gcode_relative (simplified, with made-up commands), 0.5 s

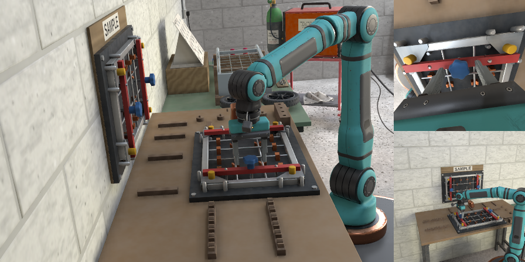R 429 408 82, 0 0 -100, 98 21 0, 70. Camera 380 1728 663, 14 -93 -34, -99 -12 -8

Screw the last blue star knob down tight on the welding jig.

G91 G1 X-4.6 Y7.8 Z70.4
